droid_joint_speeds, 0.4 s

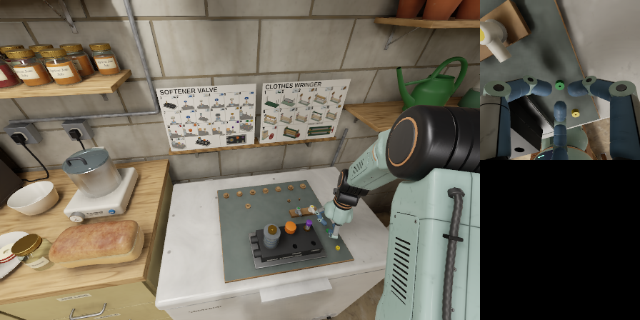R joints 26 32 111 5 32 115, 405 -207 35, 0 0 -100, -82 -58 1, 24, tips 0 -21 133, 17 10 132, -17 10 132. Torso joints 291. Base. Camera 56 197 704, 77 -12 -63, -15 -99 0

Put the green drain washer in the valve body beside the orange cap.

[0.00, 0.07, 0.00, 0.01, -0.07, -0.01, 0.83, 0.000, 0.000, 0.000, 0.000, 0.000, 0.000, 0.000, 0.000, 0.000, 0.000, 0.000, 0.000, 0.000]
